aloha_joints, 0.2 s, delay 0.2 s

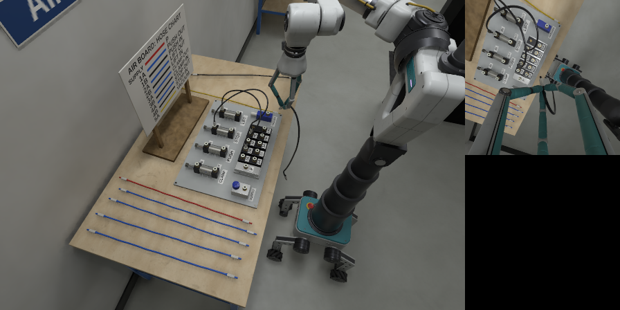R joints 98 29 -80 134 106 -96 -70, 361 -2 1190, -1 -1 -100, -100 6 1, 4, tips 0 -6 199, 9 6 200, -6 4 200. Torso joints 498. Base. Camera 327 669 1841, 18 -53 -83, -95 -30 -1
[1.719, 0.503, -1.396, 2.343, 1.848, -1.670, -1.217, 0.02, 0.000, -0.006, 0.199, 0.009, 0.006, 0.200, -0.006, 0.004, 0.200, 0.498, 0.000, 0.000, 0.000]

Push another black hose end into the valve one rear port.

[1.588, 0.359, -1.562, 2.160, 1.590, -1.578, -1.311, 0.00, 0.000, 0.002, 0.197, -0.002, -0.001, 0.195, 0.003, -0.002, 0.196, 0.497, 0.000, 0.000, 0.000]
